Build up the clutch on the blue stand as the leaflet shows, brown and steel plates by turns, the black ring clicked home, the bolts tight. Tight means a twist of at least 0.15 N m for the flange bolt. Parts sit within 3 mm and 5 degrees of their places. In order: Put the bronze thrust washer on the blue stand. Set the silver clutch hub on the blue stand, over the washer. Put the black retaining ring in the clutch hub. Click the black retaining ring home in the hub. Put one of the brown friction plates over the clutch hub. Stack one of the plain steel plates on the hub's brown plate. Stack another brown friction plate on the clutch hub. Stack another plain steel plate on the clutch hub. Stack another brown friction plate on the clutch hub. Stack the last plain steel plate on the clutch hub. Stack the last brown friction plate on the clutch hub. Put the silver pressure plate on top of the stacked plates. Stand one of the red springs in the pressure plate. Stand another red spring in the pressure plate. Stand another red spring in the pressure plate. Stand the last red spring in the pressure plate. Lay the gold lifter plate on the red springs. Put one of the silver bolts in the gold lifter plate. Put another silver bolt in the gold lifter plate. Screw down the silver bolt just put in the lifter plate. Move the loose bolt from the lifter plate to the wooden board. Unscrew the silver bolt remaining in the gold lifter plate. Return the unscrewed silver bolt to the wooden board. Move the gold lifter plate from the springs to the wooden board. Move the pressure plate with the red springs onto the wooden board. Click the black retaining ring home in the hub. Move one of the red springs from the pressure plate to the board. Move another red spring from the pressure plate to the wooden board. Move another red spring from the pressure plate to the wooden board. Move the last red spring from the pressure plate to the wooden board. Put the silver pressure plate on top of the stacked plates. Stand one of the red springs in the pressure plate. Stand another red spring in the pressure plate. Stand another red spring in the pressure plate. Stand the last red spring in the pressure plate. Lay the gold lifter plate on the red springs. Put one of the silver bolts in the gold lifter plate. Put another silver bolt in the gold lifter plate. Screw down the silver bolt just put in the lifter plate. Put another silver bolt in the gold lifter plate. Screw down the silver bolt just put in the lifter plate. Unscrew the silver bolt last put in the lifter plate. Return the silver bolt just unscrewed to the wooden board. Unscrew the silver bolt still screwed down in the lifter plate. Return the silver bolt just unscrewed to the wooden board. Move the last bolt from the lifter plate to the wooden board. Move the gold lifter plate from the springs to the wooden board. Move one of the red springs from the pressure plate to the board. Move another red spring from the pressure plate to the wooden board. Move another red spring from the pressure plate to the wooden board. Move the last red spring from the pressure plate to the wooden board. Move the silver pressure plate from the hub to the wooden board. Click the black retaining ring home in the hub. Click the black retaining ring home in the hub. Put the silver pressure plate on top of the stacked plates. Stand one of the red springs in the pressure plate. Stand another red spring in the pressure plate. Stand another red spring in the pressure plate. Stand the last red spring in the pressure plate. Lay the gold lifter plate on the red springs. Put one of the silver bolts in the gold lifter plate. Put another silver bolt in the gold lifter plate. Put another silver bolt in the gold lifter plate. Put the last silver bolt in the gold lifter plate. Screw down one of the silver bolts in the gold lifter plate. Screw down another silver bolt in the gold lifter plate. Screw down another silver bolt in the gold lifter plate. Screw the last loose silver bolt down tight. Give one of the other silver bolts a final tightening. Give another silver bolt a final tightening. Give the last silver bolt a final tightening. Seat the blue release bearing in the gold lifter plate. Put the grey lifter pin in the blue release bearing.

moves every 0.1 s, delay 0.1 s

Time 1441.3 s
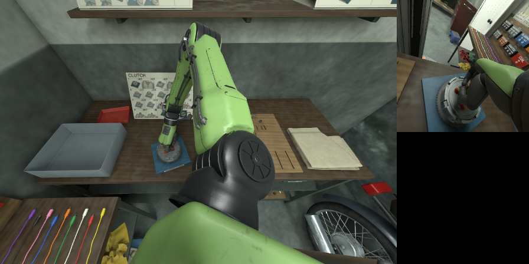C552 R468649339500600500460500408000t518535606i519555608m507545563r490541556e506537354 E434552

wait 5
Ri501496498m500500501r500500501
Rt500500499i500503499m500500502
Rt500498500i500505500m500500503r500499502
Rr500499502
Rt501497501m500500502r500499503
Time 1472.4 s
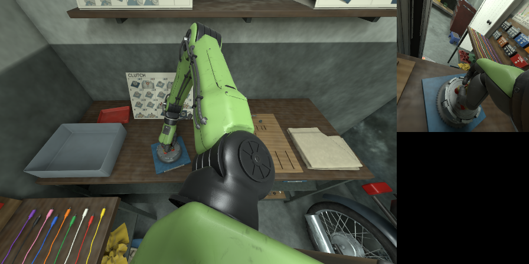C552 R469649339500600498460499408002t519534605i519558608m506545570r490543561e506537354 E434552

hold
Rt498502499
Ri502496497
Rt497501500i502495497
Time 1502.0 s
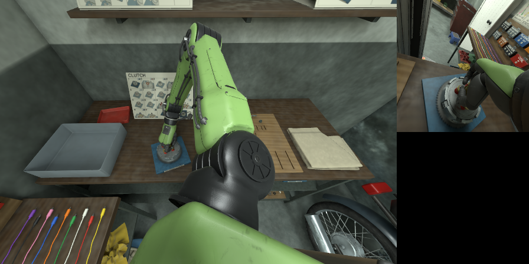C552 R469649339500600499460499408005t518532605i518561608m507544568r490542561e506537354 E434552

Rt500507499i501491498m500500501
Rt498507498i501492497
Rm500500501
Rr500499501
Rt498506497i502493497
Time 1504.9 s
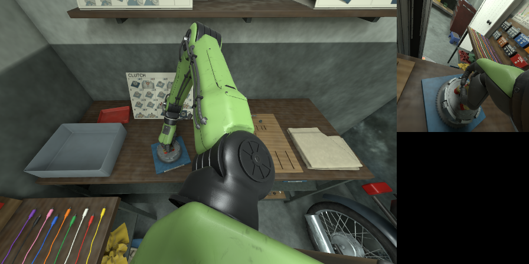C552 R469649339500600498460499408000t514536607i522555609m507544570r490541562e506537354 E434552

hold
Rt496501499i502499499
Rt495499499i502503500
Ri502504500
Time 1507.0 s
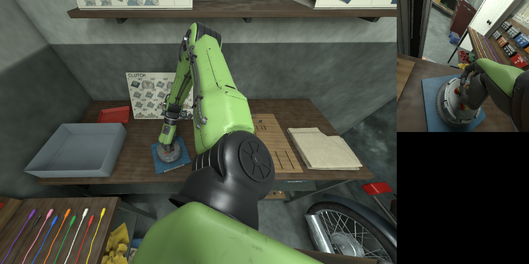C552 R469649339500600499460499408000t513536607i524554608m507544570r490541562e506537354 E434552

Rt495499500i503501500
Rt496498499i503503500
Rt499497499i502504500
Rt503496500i497504500
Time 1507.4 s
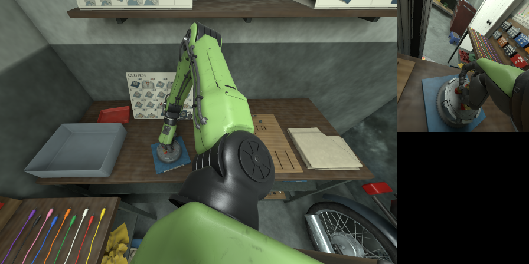C552 R469649339500600498460499408000t510537606i527555608m507544570r490541562e506537354 E434552

Rt507497500i493504500
Rt509497500i491503500
Rt506500500i494500500
Rt503503499i498495499
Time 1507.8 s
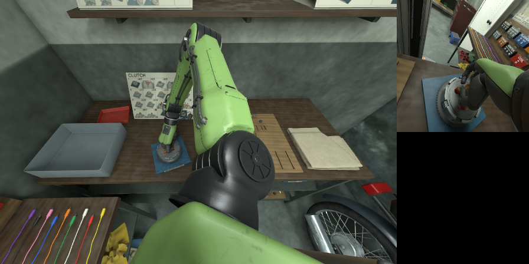C552 R469649339500600499460499408004t516533606i521560609m507544570r490541562e506537354 E434552

Rt501506499i501492498
Rt500507498i501491497
Rt499506498
Rt498506498i501493497
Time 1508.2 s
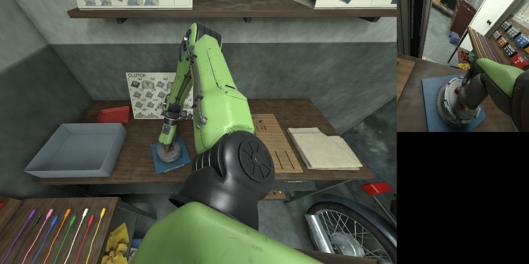C552 R469649339500600498460499408000t519535606i519556608m507544570r490541562e506537354 E434552

Ri502493497
Rt498507497
Rt498507497i503493497
Rt497508497i502493497
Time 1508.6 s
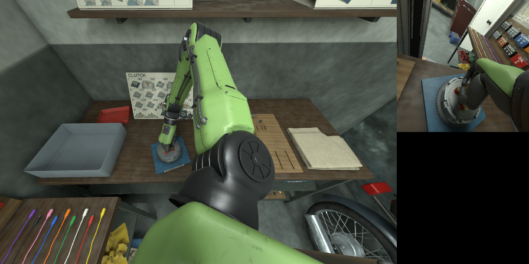C552 R468649339500600499460499408000t517535607i520556609m507544570r490541562e506537354 E434552

Ri502492497
Rt499508497
Rt500508497
Rt497500499i502501499
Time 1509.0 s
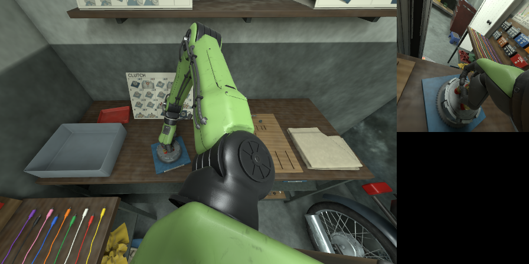C552 R468649339500600498460499408000t513537607i525553609m507544570r490541562e506537354 E434552

Rt495498499i502503500
Rt497497499i502504500
Rt501497500i499505500
Rt506497500i495504500
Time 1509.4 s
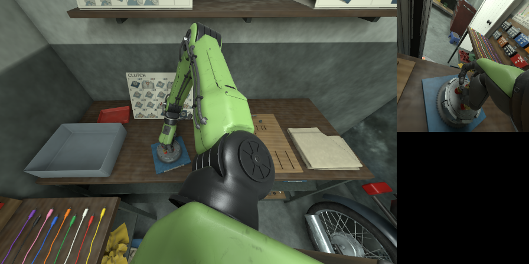C552 R469649339500600498460499408000t509536606i527555608m507544570r490541562e506537354 E434552

Rt509497500i492504500
Rt508499500i493501500
Rt504501499i496497499
Rt501505499i499493498
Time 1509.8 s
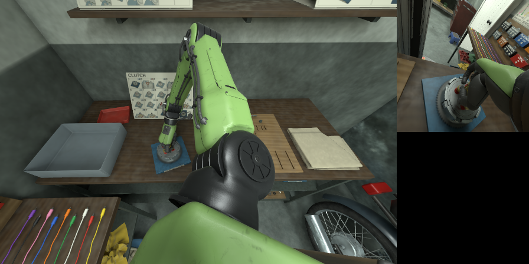C552 R469649339500600498460499408004t517533606i520560608m507544570r490541562e506537354 E434552

Rt500507498i501491498
Rt499506499i501493498
hold
Rt498506498i502493497
Rt498507497
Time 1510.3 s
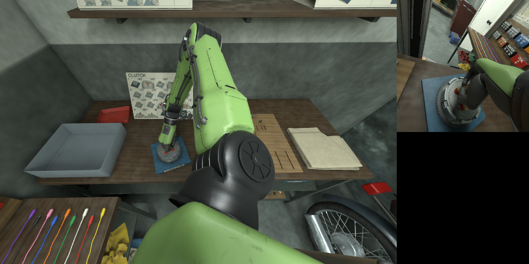C552 R468649339500600498460499408000t518535607i519556608m507544570r490541562e506537354 E434552

Rt498507497i503493497
Rt498508497
Rt498508497i501493497
Rt499508497i500493497
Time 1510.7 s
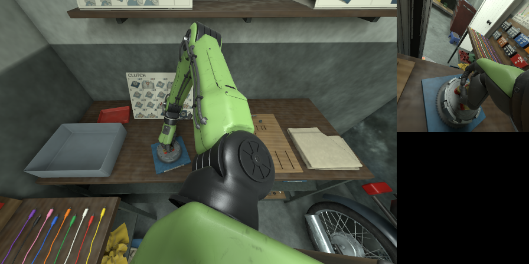C552 R468649339500600498460499408000t514536607i523554608m507544570r490541562e506537354 E434552

hold
Rt497501499i502499500
Rt496499499i503502500
Rt496498499i503503500
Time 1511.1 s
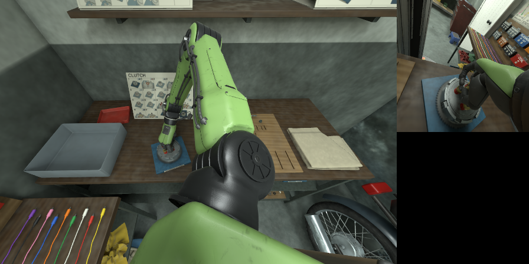C552 R468649339500600498460499408000t511537607i525553608m507544570r490541562e506537354 E434552

Rt499497500i501504500
Rt504496500i496505500
Rt508497500i492504500
Rt509498500i492503500
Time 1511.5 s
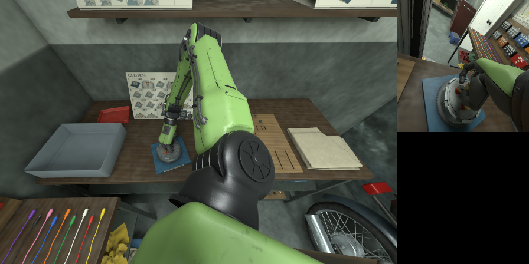C552 R469649339500600499460499408002t512534606i525558608m507544570r490541562e506537354 E434552

Rt506500500i495499500
Rt502504499i498494499
Rt500507498i500491498
Rt499507498i502491497
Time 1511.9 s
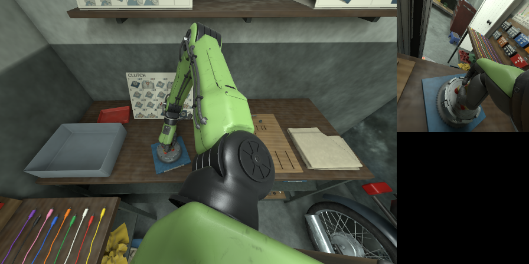C552 R469649339500600498460499408001t519535606i518557608m507544570r490541562e506537354 E434552

Ri501493497
Rt498506498
Ri502493497
Rt498507497
Rt498507497i503493497
Rt497508497i501493497
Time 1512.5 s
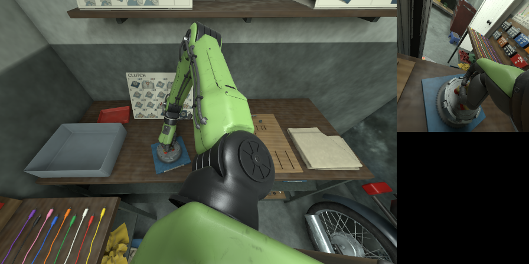C552 R468649339500600499460499408000t517535607i521555609m507544570r490541562e506537354 E434552

Rt498508497i501492497
Rt499508497
Rt497502499i502498499
Rt495500499i502501499
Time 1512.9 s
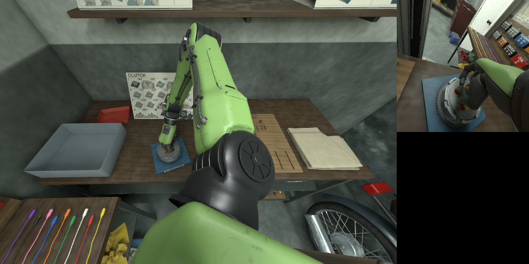C552 R468649339500600498460499408000t513536607i525553609m507544570r490541562e506537354 E434552

Rt495498499i502503499
Rt498497500i502504500
Rt502497500i498505500
Rt507497500i494504500
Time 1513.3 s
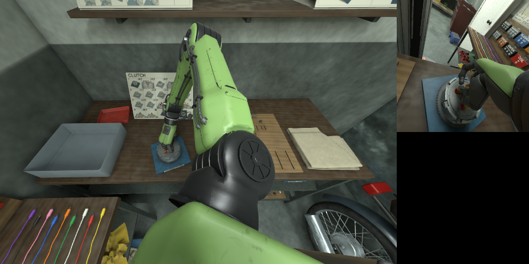C552 R469649339500600498460499408000t509536606i527556608m507544570r490541562e506537354 E434552

Rt509497500i491503500
Rt507499500i494500500
Rt503502499i497496499
Rt501506498i500492498
